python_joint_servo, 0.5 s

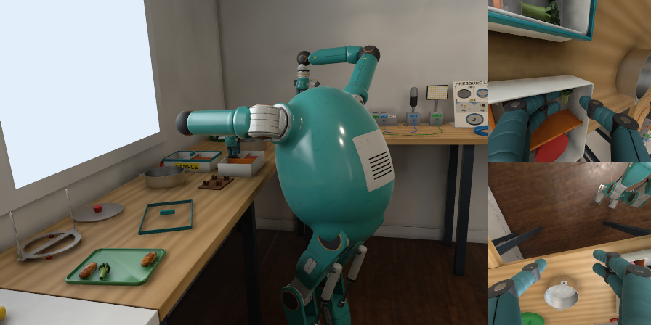R joints 21 127 9 107 -54 83 95, 398 -388 243, 8 3 -100, -34 94 0, 70, tips 0 -44 146, 12 43 147, -12 43 147. L joints 100 41 -78 93 -101 51 16, 552 -74 52, 26 -48 -83, 41 -73 55, 28, tips 0 23 146, 12 -21 146, -12 -21 147. Torso joints 436. Base. Camera -839 1177 507, 71 -66 -26, -69 -72 -7
right.servo_j([0.370, 2.209, 0.149, 1.867, -0.939, 1.455, 1.656])
right.gripper.move(0.070)
right.move_thumb(0.000, -0.044, 0.146)
right.move_index(0.012, 0.043, 0.147)
right.move_middle(-0.012, 0.043, 0.147)
left.servo_j([1.754, 0.710, -1.354, 1.622, -1.760, 0.897, 0.288])
left.gripper.move(0.028)
left.move_thumb(0.000, 0.023, 0.146)
left.move_index(0.012, -0.021, 0.146)
left.move_middle(-0.012, -0.021, 0.147)
torso.move(0.436)
base.move(0.000, 0.000, 0.000)

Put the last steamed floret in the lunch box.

right.servo_j([0.369, 2.211, 0.151, 1.867, -0.937, 1.454, 1.658])
left.servo_j([1.807, 0.864, -1.305, 1.729, -1.638, 0.975, 0.402])
left.gripper.move(0.034)
left.move_thumb(0.000, 0.026, 0.146)
left.move_index(0.012, -0.025, 0.146)
left.move_middle(-0.012, -0.025, 0.147)
